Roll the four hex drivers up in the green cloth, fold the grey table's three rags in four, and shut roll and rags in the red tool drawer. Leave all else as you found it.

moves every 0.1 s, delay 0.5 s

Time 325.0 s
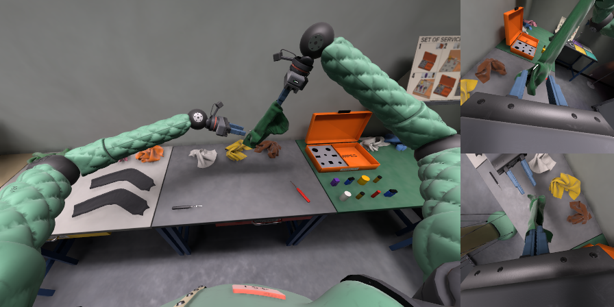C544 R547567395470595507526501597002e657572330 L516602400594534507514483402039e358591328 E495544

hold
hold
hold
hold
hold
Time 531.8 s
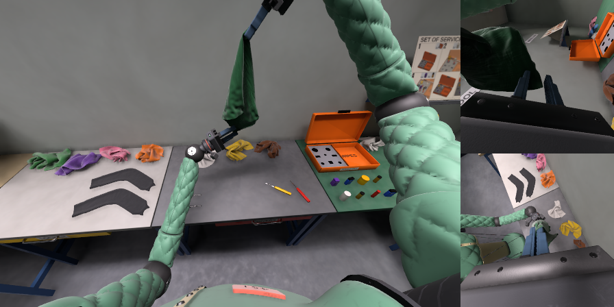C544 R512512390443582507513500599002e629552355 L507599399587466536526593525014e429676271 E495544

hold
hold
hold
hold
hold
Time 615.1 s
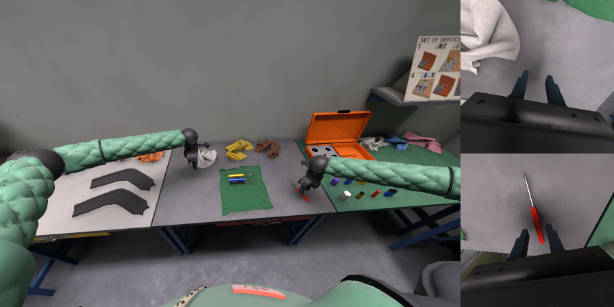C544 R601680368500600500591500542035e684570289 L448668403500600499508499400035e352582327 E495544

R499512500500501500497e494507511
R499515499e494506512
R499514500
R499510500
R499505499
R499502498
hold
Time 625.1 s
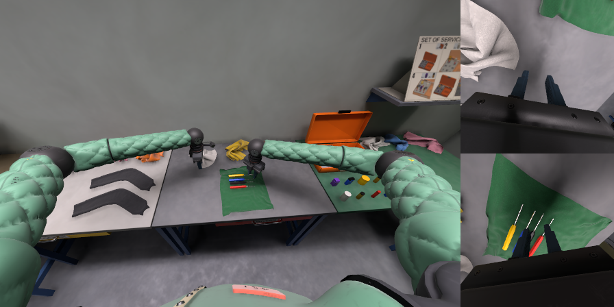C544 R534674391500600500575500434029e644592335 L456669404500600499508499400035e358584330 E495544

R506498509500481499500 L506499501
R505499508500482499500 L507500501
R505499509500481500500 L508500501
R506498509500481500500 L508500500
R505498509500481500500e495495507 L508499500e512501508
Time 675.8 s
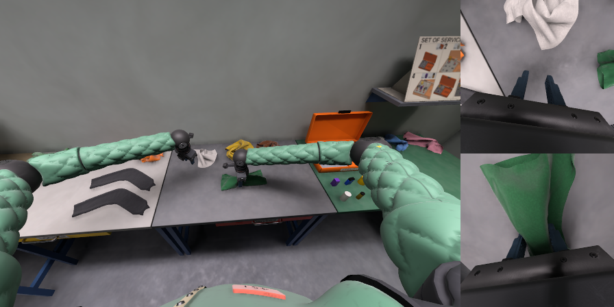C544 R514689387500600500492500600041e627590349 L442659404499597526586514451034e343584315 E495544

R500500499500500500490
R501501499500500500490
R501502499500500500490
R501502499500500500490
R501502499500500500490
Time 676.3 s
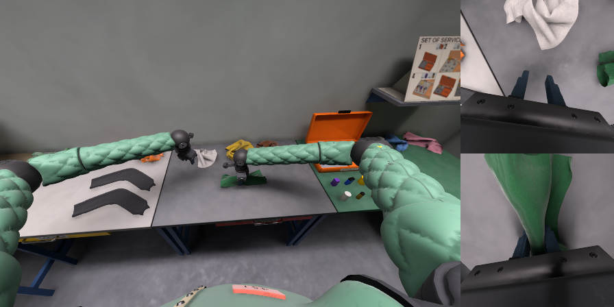C544 R514688388500600500492500600026e627590349 L442659404499597526586514451034e343584316 E495544

hold
hold
hold
hold
hold
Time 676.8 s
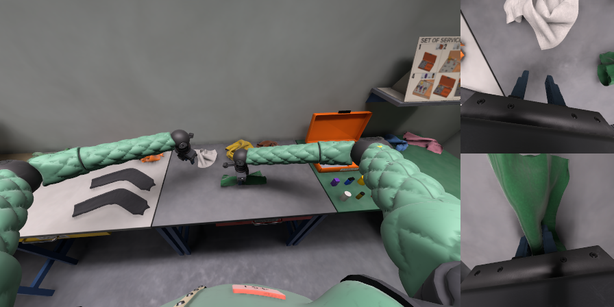C544 R514688388499600500492500600020e627590349 L442659405499597526586514451034e343584316 E495544

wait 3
R501500499
R501498499
R501495499
R501492499e496496504
R501490499
R500488499
R500488499
R501488499
R501489499
R501489499
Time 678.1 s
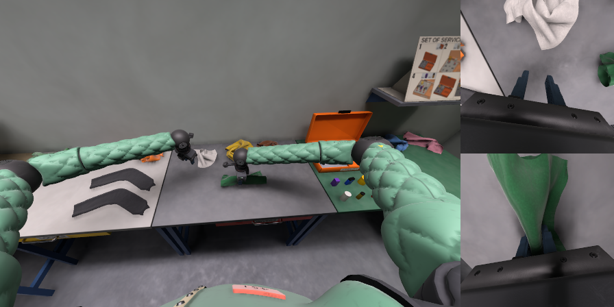C544 R514686387500600500492500600019e628588349 L442659404498597526586514451034e342584315 E495544

R501489499
R501488499
R501488498
R501490498
R501492499
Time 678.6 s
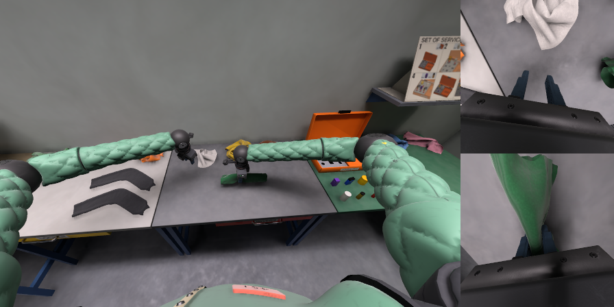C544 R514681387500600500492500600019e629585349 L442659404498597526586514451034e342584315 E495544

R501493499
R501495499
R500497499
R500498499
hold
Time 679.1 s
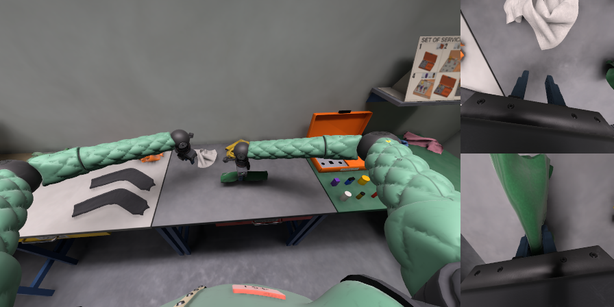C544 R515676387500600500492500600019e630583349 L442659404498597526586514451034e342584315 E495544

hold
hold
hold
R503498498
R506497497499500500500
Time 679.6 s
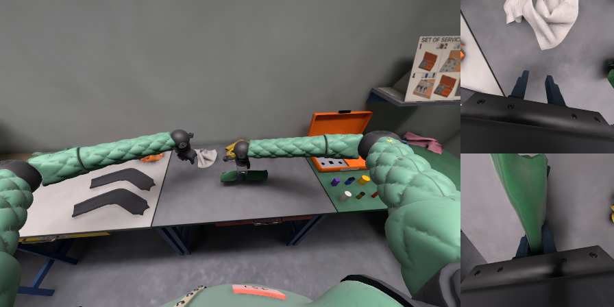C544 R515675387500600500492500600019e630583349 L442659404498597526586514451034e342584315 E495544

R511496496498500500500
R515496494497500500500
R520495493497500500500
R522495491496500499500e511494494
R524495492496500499500
R523495491496500500500
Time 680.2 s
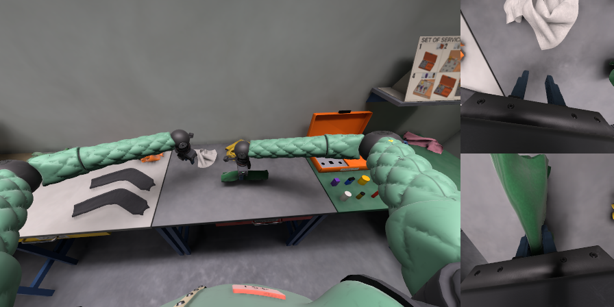C544 R516674387500600499492501600019e632583348 L442659404499597526586514451034e342584315 E495544

R523496491496500500500
R523495491496500500500
R523496491496500499500
R523497491496500499500
R523497491496500499500
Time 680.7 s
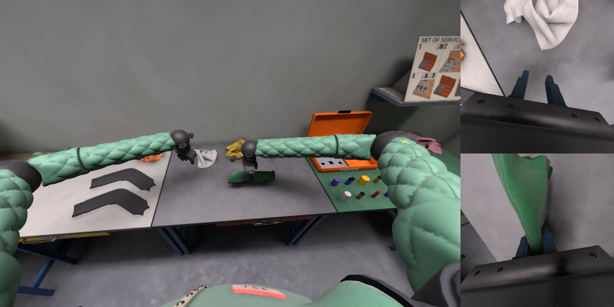C544 R527673383501600493492507599019e640580343 L442659404498597526586514451034e342584315 E495544

R523497491496500500500
R522497490496500500500e510496492
R522498490495500500500e509496493
R522498490495500499500e508498493
R522499490495500499500e508500492
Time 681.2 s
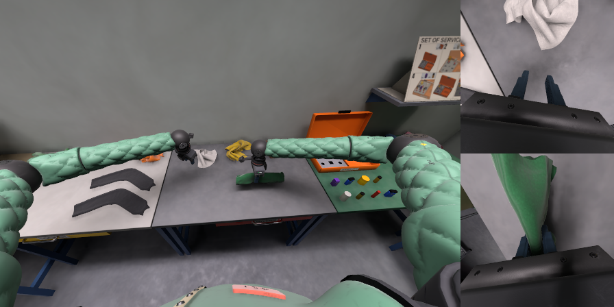C544 R538672379501599486492514599019e649578337 L442659404498597526586514451034e342584315 E495544

R522498490495500500500e508498492
R523498490495500500500
R523498489495500499500
R523499489495500499500
R521499489495500500500
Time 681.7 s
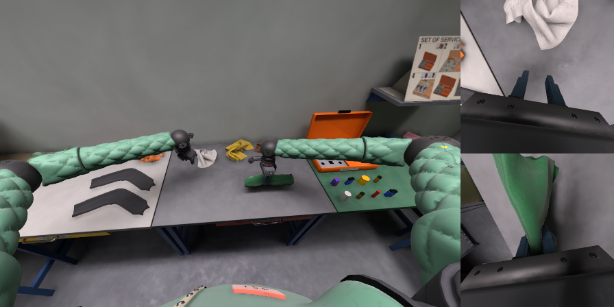C544 R550671375502598478492522597019e656575331 L441659404498597526586514451034e342584316 E495544

R522499489495500500500
R523498489495500499500
R522498490496500499500
R522499490496500499500
R522499490495500499500e505496495
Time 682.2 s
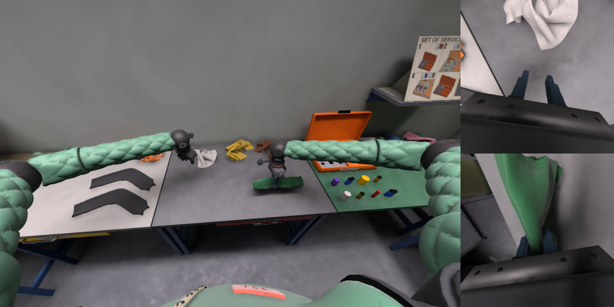C544 R561672370502595470492530595019e662574324 L441659404498597526586514451034e342584316 E495544

R522499490495500499500
R521499491495500500500
R522500491495500500500
R522500492495500499500
R522501492494500499500
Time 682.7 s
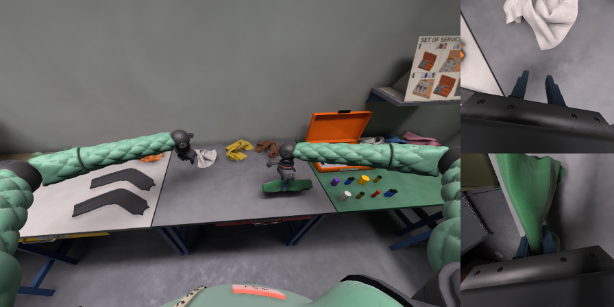C544 R573672365503592462493538592019e668572317 L441659405498597526586514451034e342584316 E495544

R523502492494500499500
R525505493494500499500
R523508493494500499500
R517510495494500500500
R511511499495500500500
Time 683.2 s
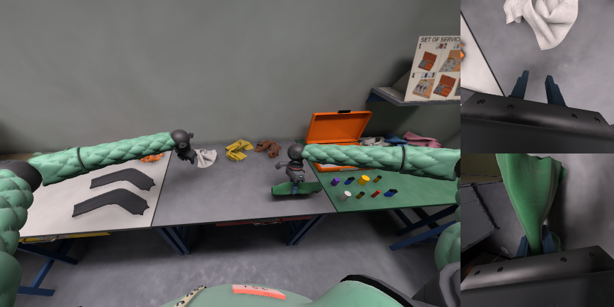C544 R584673361504589454493546588019e671570312 L441659405498597526586514451034e342584316 E495544

R504513507e488507516
R500514515499499499500
R498512520
R498510520
R498506519
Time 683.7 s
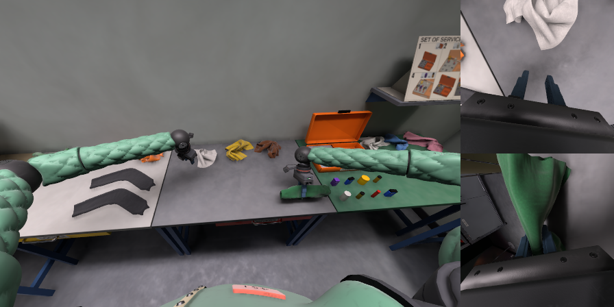C544 R596677358504583444493556583019e673572310 L441659405498597526586514451034e342584316 E495544

R498503516
R498501512
R498500507
R499499503
hold
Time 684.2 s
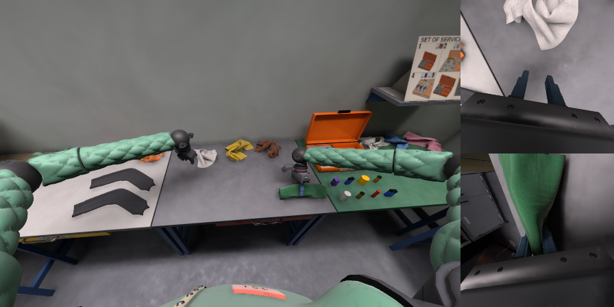C544 R596684367505582442493558581019e667575317 L441659404498597526586514451034e342584315 E495544

hold
hold
hold
hold
R498498499
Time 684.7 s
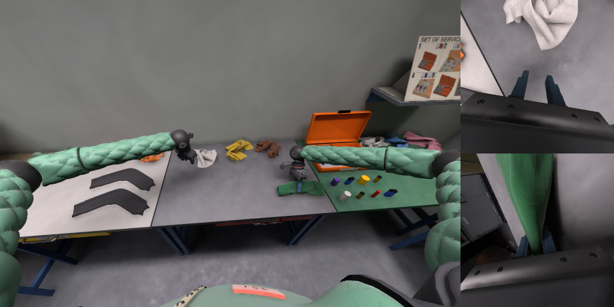C544 R596685371505582443493558582019e665576319 L441659404498597526586514451034e342584315 E495544

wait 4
R499498499500500500510
hold
R499497500500500500508
R499496502
R499496504500500500506
R499495505
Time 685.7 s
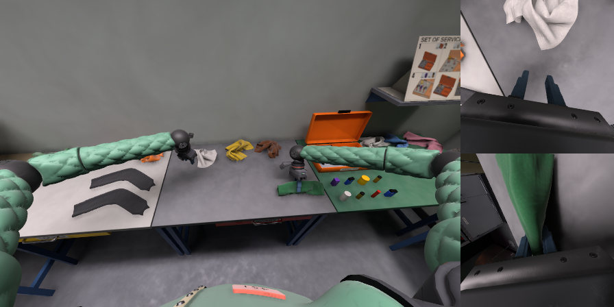C544 R595685371505582443493557582019e665576319 L441659404498597526586514451034e342584316 E495544

R499495506501500500517
R499495507
R499495507500500500510
R498494507
R498494506500500500509
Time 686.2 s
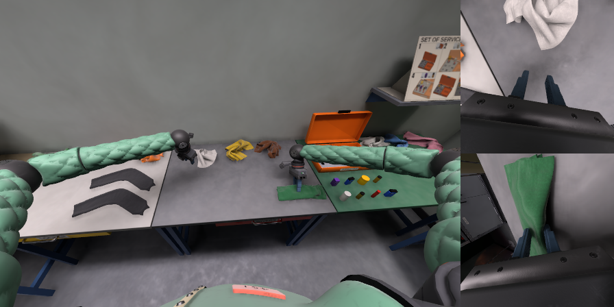C544 R595685373505582443493558581035e664576320 L441659404498597526586514451034e342584316 E495544

R499495506
R499495507500500500510e491500511
R499495507
R498495507
R498494505
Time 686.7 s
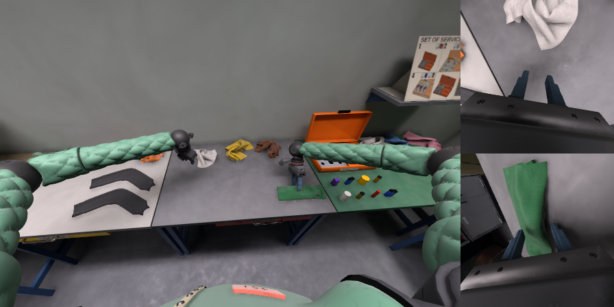C544 R595683377505582443493557582062e663576322 L441659404498597526586514451034e342584316 E495544

R498491506
R499487508
R499483511501500500496
R498480513502500500500
R497479513505500500493
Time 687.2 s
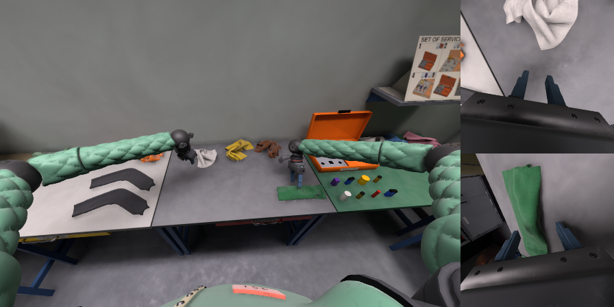C544 R594681381504582443493558581073e661575324 L441659404498597526586514451034e342584316 E495544

R495479513508500500500
R492479512510500501495
R488478512512500501500e500491502
R486479509512500501495e500491502
R484478509512500501500e499492503
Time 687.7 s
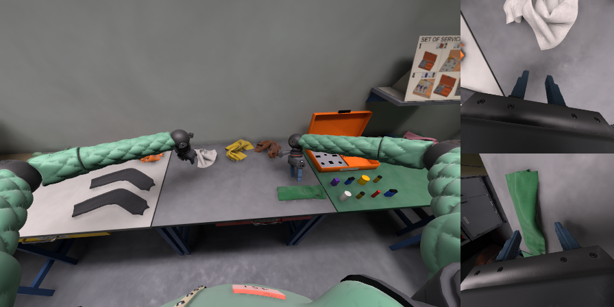C544 R594674386504583444493556583065e661572325 L441659404498597526586514451034e342584315 E495544

R483481507510501501497e498495504
R482481506510500501500
R486485504508500500500
R490489502505500500500
R494494500503500501500
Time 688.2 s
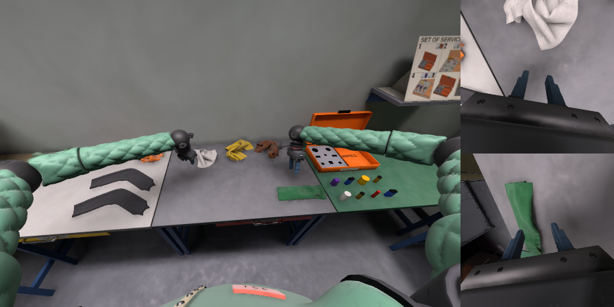C544 R589664393503592461492539592055e664567323 L441659404498597526586514451034e342584315 E495544

R497496499
hold
hold
hold
L503499497501501499500
